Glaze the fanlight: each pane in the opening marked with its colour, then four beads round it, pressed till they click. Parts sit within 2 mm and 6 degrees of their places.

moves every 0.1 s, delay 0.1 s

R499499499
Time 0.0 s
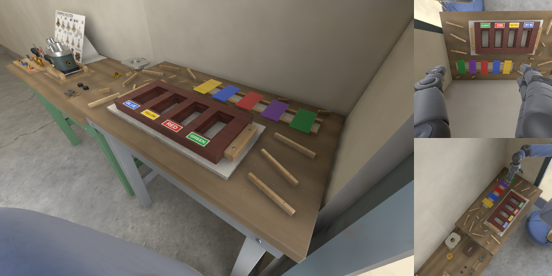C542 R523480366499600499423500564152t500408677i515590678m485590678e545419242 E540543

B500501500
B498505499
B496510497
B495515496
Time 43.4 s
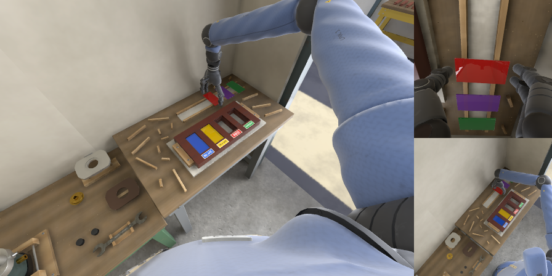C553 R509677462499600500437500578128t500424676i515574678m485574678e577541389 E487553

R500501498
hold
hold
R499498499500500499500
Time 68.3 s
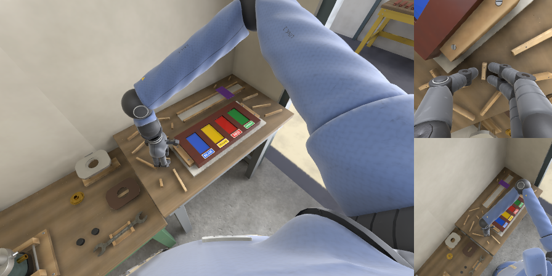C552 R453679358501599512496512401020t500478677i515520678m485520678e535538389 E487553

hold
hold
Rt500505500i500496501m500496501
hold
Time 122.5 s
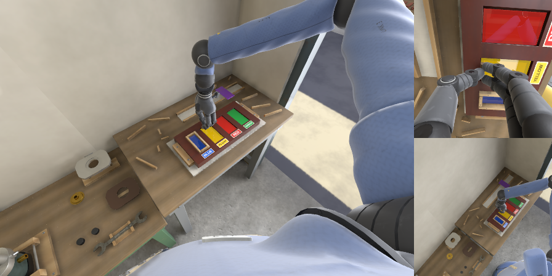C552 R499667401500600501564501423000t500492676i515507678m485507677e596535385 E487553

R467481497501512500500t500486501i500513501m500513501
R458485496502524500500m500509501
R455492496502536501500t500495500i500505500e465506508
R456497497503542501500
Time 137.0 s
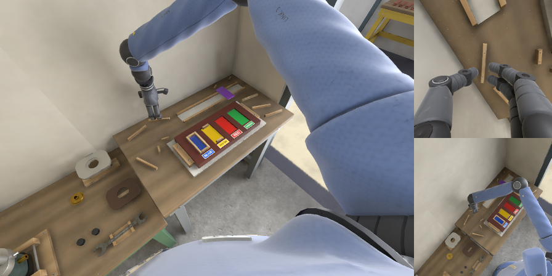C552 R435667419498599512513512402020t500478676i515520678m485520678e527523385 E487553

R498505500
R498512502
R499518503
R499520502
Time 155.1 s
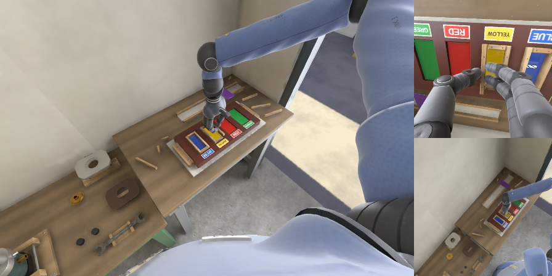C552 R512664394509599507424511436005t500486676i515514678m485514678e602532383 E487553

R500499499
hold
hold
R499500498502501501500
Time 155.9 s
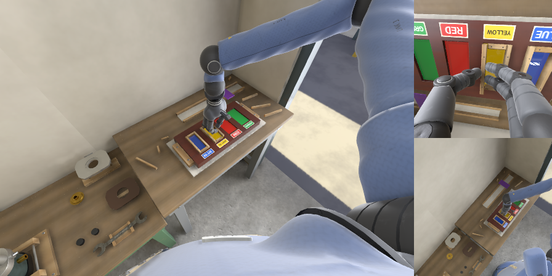C552 R512666394505599511423511437005t500486676i515514678m485514678e604534382 E487553

R499505498
R500502498
R500500497499500500500
R500500498498500498500
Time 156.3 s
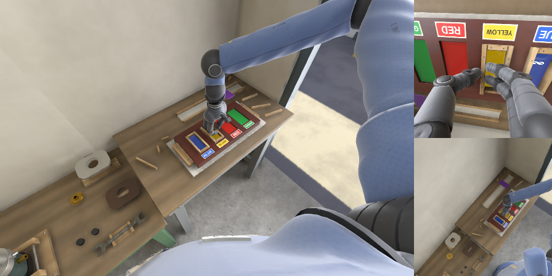C552 R512668393505599512423511437005t500486676i515513678m485514678e605536382 E487553

R499500499496500497500
R498500500497500497500
R499499500498500498500
hold
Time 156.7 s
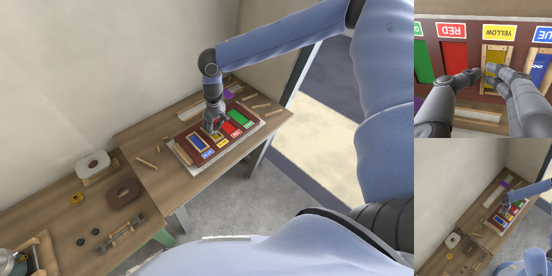C552 R512668394508599508423511437005t500486676i515513678m485514678e602536383 E487553

hold
Rt500506498i500495498m500495498
Rt500502499i500498499m500498499
Rt500499500i500501500m500501500
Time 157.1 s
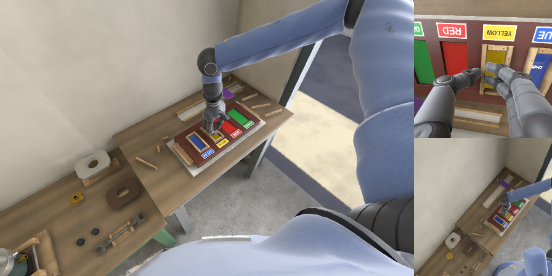C552 R512668394508599507423511437006t500485676i515514678m485514678e602536383 E487553

Rt500498500i500502500m500502500
Rt500498500i500503500m500503500
Ri500502500m500502500
Rt500499500
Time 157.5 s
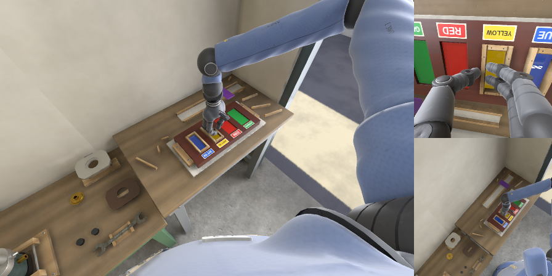C552 R512668394509599507423511437011t500483676i515516678m485516678e602536383 E487553

R499497499498500502500t500499500i500501500
R499494499496500505500t500499500
R500494500495500506500t500499500
R500495499496499506500t500499500m500501500e517501493
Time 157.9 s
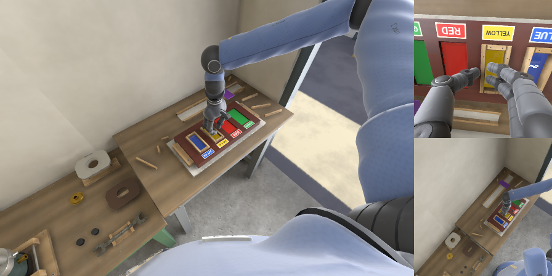C552 R512667394504600503423505437012t500482676i515517678m485517678e605536382 E487553

Re510500496
R499497499499500501500
hold
hold
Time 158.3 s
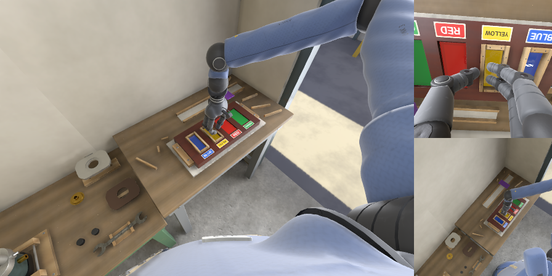C552 R512667394500600500423500436014t500481676i515517678m485518678e609536380 E487553

Rt500504500i500496500m500496500
Rt500505500
Ri500495500m500496500
Rt500505500i500495500m500496500
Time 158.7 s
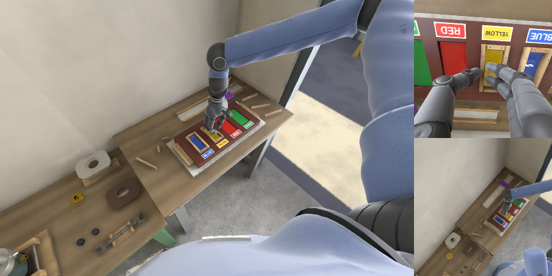C552 R512667394500600500423500436007t500485676i515514678m485515678e609536380 E487553

Rt500505500i500495500m500496500
Rt500505500i500495500m500496500
R499499499i500496500m500495500
R499500499t500501500i500499500m500501500
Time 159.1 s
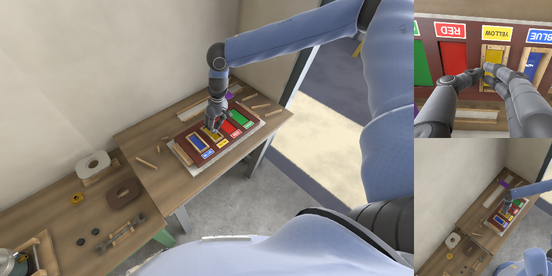C552 R512667394500600500423500436000t500490677i515509678m485510678e610536380 E487553

R499502499t500504498i500497499m500498499
R499506499t500506497i500496498m500497498
R499509499t500505498m500496499
R499508499
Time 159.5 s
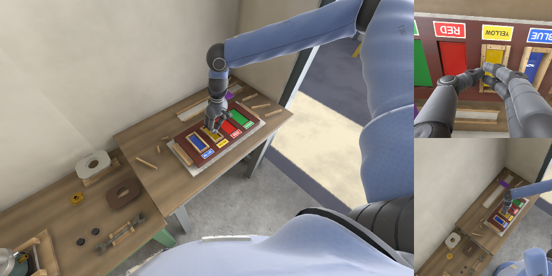C552 R512668394500600500423500436000t500491676i515508677m485509677e609537381 E487553

hold
hold
R498500498t500502500i500498500m500499500
R494493498500501500500t500500501i500499500m500500499
R479486497500506500500t500498500i500502500m500502500
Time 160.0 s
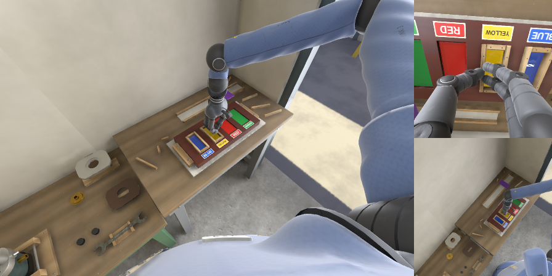C552 R512667394500600500423500436000t500491676i515508677m485509678e609537381 E487553

R464481496501512499500t500496500i500504500m500504500
R457485495501524498500t500490500i500511500m500510501e461495513
R455493496501536498500t500490500e457501513
R455497497501541497500i500508501
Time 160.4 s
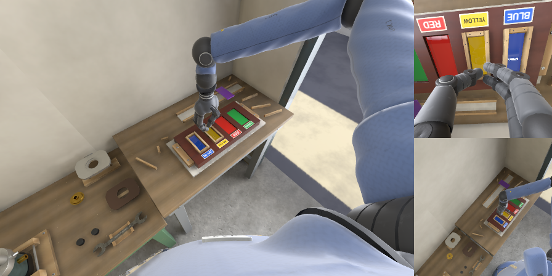C552 R499661393501600500412501453002t500487676i515511677m485512677e597535384 E487553

R456499497500543497500
R455499497500545497500
R454499497500546497500m500501500e455514508
R453498496500546497500e455513506
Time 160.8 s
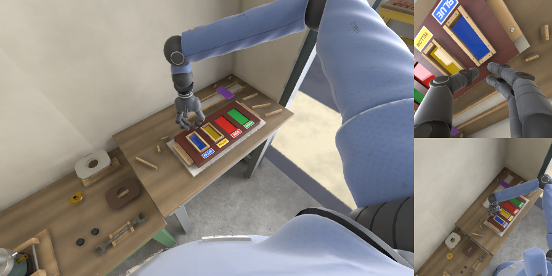C552 R480661392506600498401506516016t500480676i515519678m485518678e577539389 E487553

R452500496499548497500e456515504
R450500497498549498500e459519502
R453503497498541499500e462510500
R459507496499528499500e463496499
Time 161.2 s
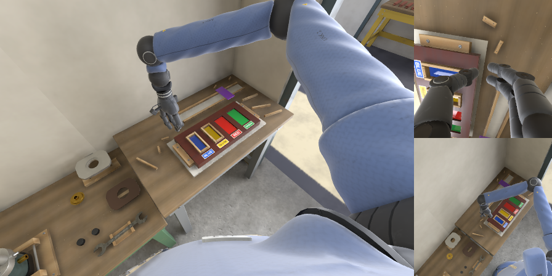C552 R460662391507599491437511576017t500480676i515519678m485519678e557546391 E487553

R472511495500515500500e471491498
R486509497501506501500e484493498
R497507498e495499499
hold
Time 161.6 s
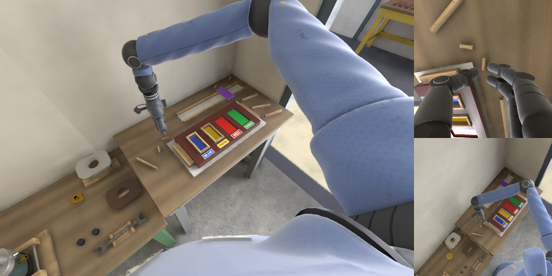C552 R447665389505599489460513591017t500480676i515519678m485519678e544542390 E487553

hold
R499499499500500500500
hold
R499504497
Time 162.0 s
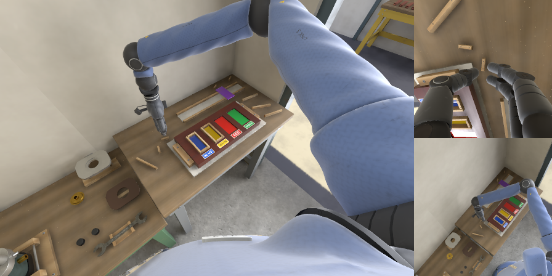C552 R447666389505599489460512591017t500480676i515519678m485519678e544542390 E487553

R501510496
R502516496
R501520496500501500500
R500521497
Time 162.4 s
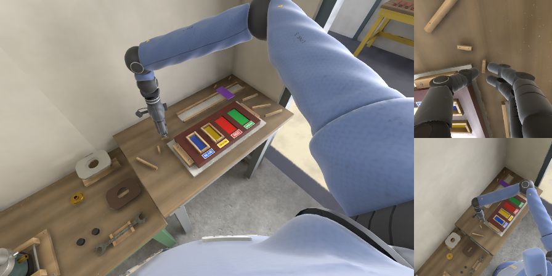C552 R448671388505599489460512591017t500480676i515519678m485519678e544546390 E487553

R500518498
R499512498e496506500
R499506498e497503500
hold
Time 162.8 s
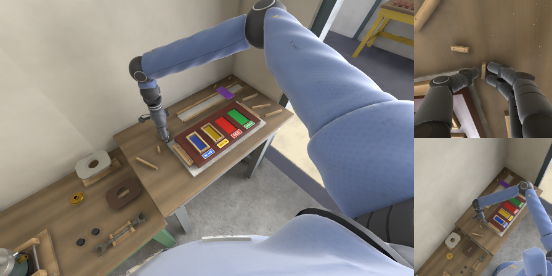C552 R448679388505599488461513591017t500480676i515519678m485519678e543550390 E487553

R500501499
hold
hold
Rt500501501i500500501m500500501
Rt500504501i500496501m500497501
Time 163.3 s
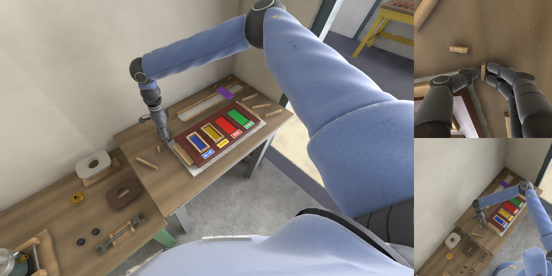C552 R448679388504599489461512591016t500480676i515518678m485518677e543551390 E487553

Rt500505500
Rt500506499i500495500m500496500
Rt500506500i500495500m500495500
Rt500501500i500495500m500495500
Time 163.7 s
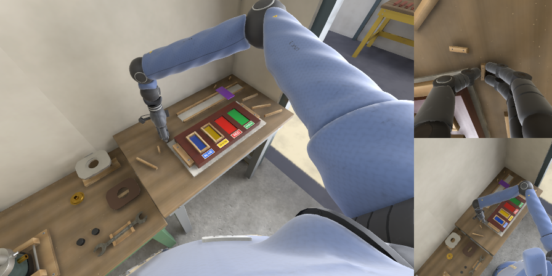C552 R448679388504599489461512591007t500485677i515514678m485515678e543551390 E487553

Rt500503498i500498499m500498499
Rt500507497i500496498m500496498
Rt500511495i500494497m500495497
R500495498
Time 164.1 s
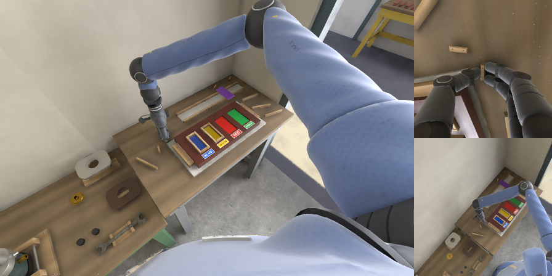C552 R448679388505599489461512591006t500485677i515513678m485514678e543551390 E487553

R500488499i500493498m500494498
R499475500i500493497
R500463501e503471500
R512462501500499500500e510458499
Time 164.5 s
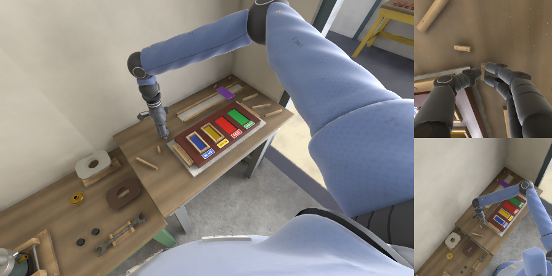C553 R448672388504599489461512591005t500486676i515513678m485514678e544548390 E487553

R527468502500498500500e523464499
R544479502500496500500e541480500
R557489503499494500500e551488499
R565495503499493499500e556491497
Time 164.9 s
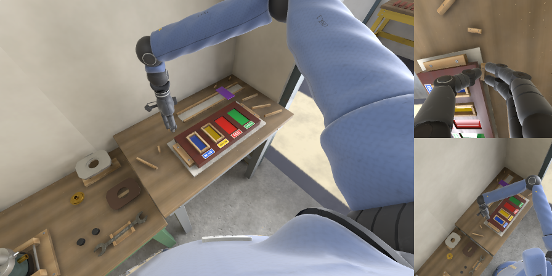C552 R462661390505599490457511590005t500486676i515513678m485514678e555533390 E487553

R566498502500493499500e557494495
R565499502500493499500e557493492
R565498502500493499500e558493489
R565499502499492499500e557496487
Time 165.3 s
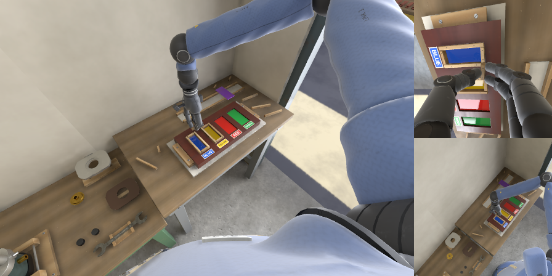C552 R494660392506599490447511584005t500486676i515513678m485514678e587528386 E487553

R566499502500492499500e558496484
R563499502500493499500e555496482
R559499502500495499500e550498481
R549500502500496499500e541500483
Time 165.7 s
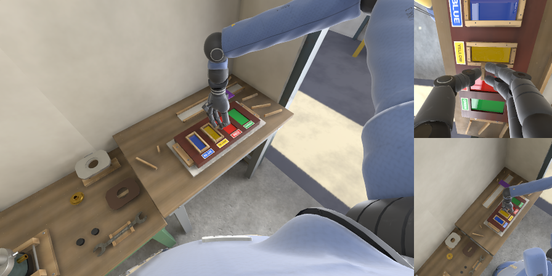C552 R522660393507599491438511578005t500486676i515513678m485514678e611526378 E487553

R538503501e530503487
R523507500e519504492
R509509499e507507498
R502507499
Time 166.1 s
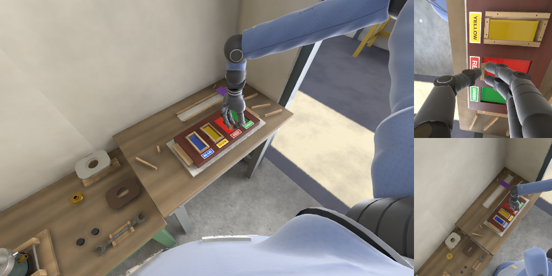C552 R533663394507599491437511577005t500486676i515513678m485514678e619526375 E487553

hold
hold
hold
hold
